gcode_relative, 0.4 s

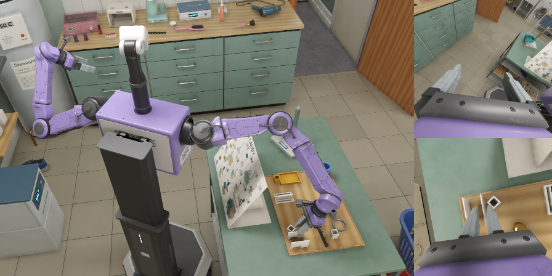R 2 -681 80, -20 37 -90, 88 48 0, 21. L 316 452 419, 61 -50 -62, -57 -82 10, 94. Base. Camera -881 -658 1419, 65 28 -70, 36 -93 -3

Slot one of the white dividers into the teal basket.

T1 G91 G1 X0.2 Y-0.5 Z-22.2
